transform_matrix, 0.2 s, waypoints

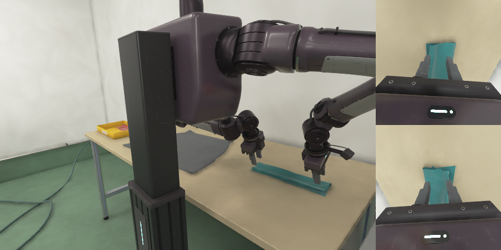R 417 -230 62, 42 6 -90, -89 -13 -43, 35. L 383 16 61, 41 10 -91, 90 13 42, 34. Base. Camera -369 -570 455, 55 80 -24, 82 -57 -5
right matrix: 0.143 -0.894 0.424 0.417 -0.990 -0.128 0.065 -0.230 -0.004 -0.428 -0.904 0.062; gripper: 0.035
left matrix: -0.160 0.899 0.408 0.383 0.986 0.129 0.104 0.016 0.041 0.419 -0.907 0.061; gripper: 0.034
base: 0.000 0.000 0.000

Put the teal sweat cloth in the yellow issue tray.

right matrix: 0.135 -0.933 0.334 0.429 -0.991 -0.127 0.045 -0.228 0.001 -0.337 -0.941 0.064; gripper: 0.036
left matrix: -0.164 0.932 0.325 0.394 0.985 0.134 0.114 0.019 0.062 0.338 -0.939 0.064; gripper: 0.037
